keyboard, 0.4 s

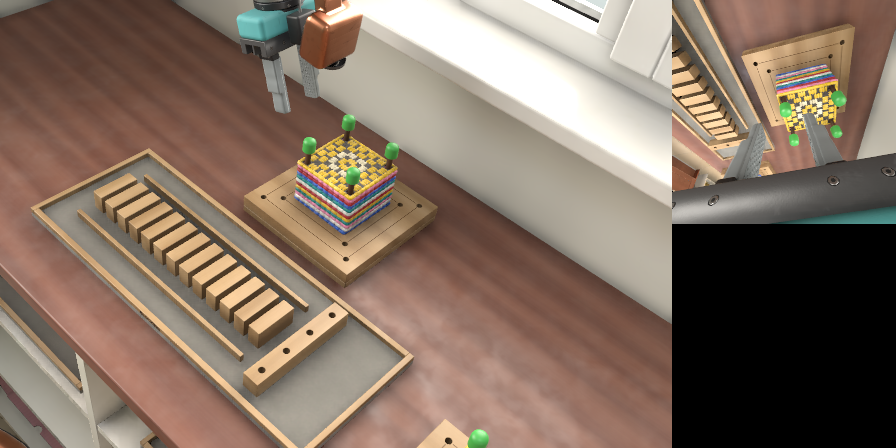R 16 600 846, 25 94 -23, 68 0 73, 45. Camera 1593, 8 70 71, 99 -11 0

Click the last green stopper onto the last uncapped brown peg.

> a15 r9 w14
